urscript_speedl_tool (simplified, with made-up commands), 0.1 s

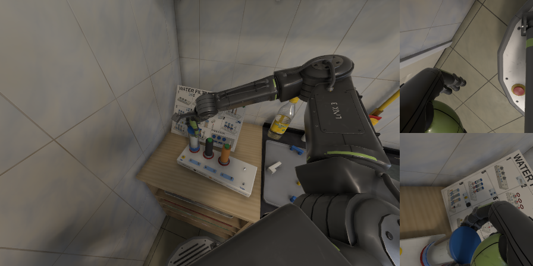R -30 438 454, 2 100 1, -41 0 91, 49, tips 15 14 124, 24 78 125, 7 78 126, -10 43 56, -22 42 51. L -235 958 -185, 54 61 -59, 69 -71 -10, 96, tips 15 12 123, 21 -106 124, 4 -106 125, -13 -107 122, -28 -104 102. Base. Head -25 45. Camera 1445, 0 71 71, 100 0 0

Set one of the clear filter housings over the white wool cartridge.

right: speedl(in_tool([0.005, -0.002, 0.031, 0.00, 0.00, 0.00]), a=5)
right: rq_move(164)
right: set_thumb([0.000, 0.000, 0.000])
right: set_index([0.000, 0.000, 0.000])
right: set_middle([0.000, 0.000, 0.000])
right: set_ring([0.000, 0.000, 0.000])
right: set_little([0.000, 0.000, 0.000])
left: speedl(in_tool([0.000, 0.000, 0.000, 0.00, 0.00, 0.00]), a=5)
left: rq_move(0)
left: set_thumb([0.000, 0.000, 0.000])
left: set_index([0.000, 0.000, 0.000])
left: set_middle([0.000, 0.000, 0.000])
left: set_ring([0.000, 0.000, 0.000])
left: set_little([0.000, 0.000, 0.000])
set_base([0.000, 0.000, 0.00])
set_head([0.00, 0.00])
